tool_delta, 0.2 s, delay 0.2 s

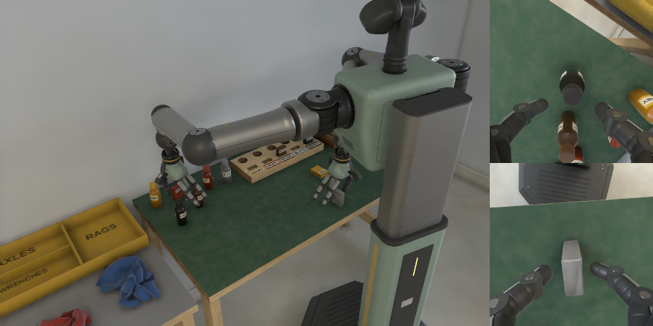R 293 1028 1271, -1 100 -2, -81 -2 -58, 40, tips 0 -30 145, 23 103 129, 0 28 147, -23 103 129. L -293 946 1199, -1 100 0, -87 0 49, 51, tips 0 35 145, 23 -101 131, 0 -33 147, -23 -103 129. Base. Camera 1083, -3 57 82, 100 6 0

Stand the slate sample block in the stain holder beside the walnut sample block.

R500500500500500500475t500512500i500500500m500489500r500500499 L500500500500500500501t500500501i500498497m500500500r500500500 B500500500
